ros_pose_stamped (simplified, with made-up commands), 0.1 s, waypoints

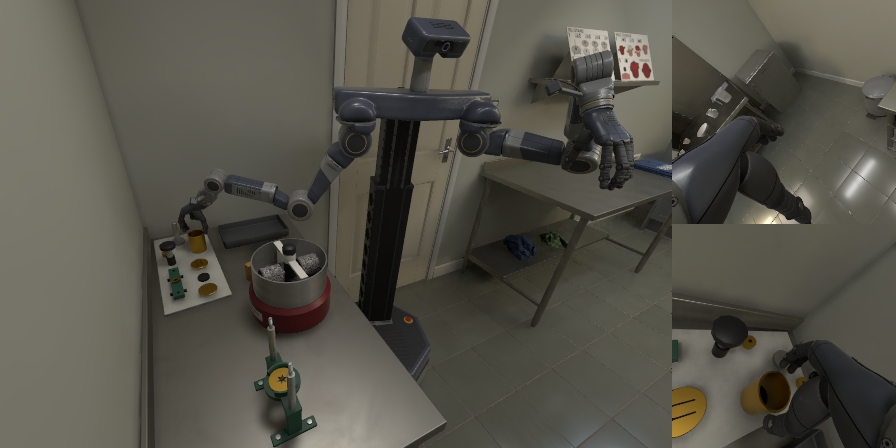R 10 -786 101, -1 0 -100, -35 -94 0, 67, tips 15 6 124, 24 88 126, 6 87 125, -10 40 66, -21 39 60. L 488 252 499, 0 0 -100, -100 0 0, 96, tips 15 12 123, 21 -106 124, 4 -106 125, -13 -107 122, -28 -104 102. Base. Camera 1101 -406 734, -86 12 -49, 12 99 4
right_pose: {position: {x: 0.0103, y: -0.7855, z: 0.1013}, orientation: {x: 0.984, y: -0.176, z: -0.005, w: 0.000}}
right_gripper: {position: 0.0669}
right_thumb: {thumb_x: 0.0145, thumb_y: 0.0055, thumb_z: 0.1244}
right_index: {index_x: 0.0237, index_y: 0.0875, index_z: 0.1255}
right_middle: {middle_x: 0.0064, middle_y: 0.0874, middle_z: 0.1254}
right_ring: {ring_x: -0.0096, ring_y: 0.0401, ring_z: 0.0662}
right_little: {little_x: -0.0211, little_y: 0.0390, little_z: 0.0597}
left_pose: {position: {x: 0.4880, y: 0.2518, z: 0.4985}, orientation: {x: 0.707, y: -0.707, z: 0.000, w: 0.002}}
left_gripper: {position: 0.0960}
left_thumb: {thumb_x: 0.0151, thumb_y: 0.0120, thumb_z: 0.1231}
left_index: {index_x: 0.0211, index_y: -0.1057, index_z: 0.1242}
left_middle: {middle_x: 0.0040, middle_y: -0.1062, middle_z: 0.1253}
left_ring: {ring_x: -0.0125, ring_y: -0.1069, ring_z: 0.1215}
left_little: {little_x: -0.0281, little_y: -0.1044, little_z: 0.1022}
base: {forward: 0.0000, left: 0.0000, turn_left: 0.000}

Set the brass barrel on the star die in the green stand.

right_pose: {position: {x: 0.0110, y: -0.7849, z: 0.0861}, orientation: {x: 0.985, y: -0.173, z: -0.004, w: 0.000}}
right_gripper: {position: 0.0672}
right_thumb: {thumb_x: 0.0146, thumb_y: 0.0054, thumb_z: 0.1244}
right_index: {index_x: 0.0237, index_y: 0.0877, index_z: 0.1255}
right_middle: {middle_x: 0.0071, middle_y: 0.0868, middle_z: 0.1251}
right_ring: {ring_x: -0.0095, ring_y: 0.0392, ring_z: 0.0654}
right_little: {little_x: -0.0208, little_y: 0.0389, little_z: 0.0597}
left_pose: {position: {x: 0.4878, y: 0.2517, z: 0.4986}, orientation: {x: 0.707, y: -0.707, z: 0.000, w: 0.001}}
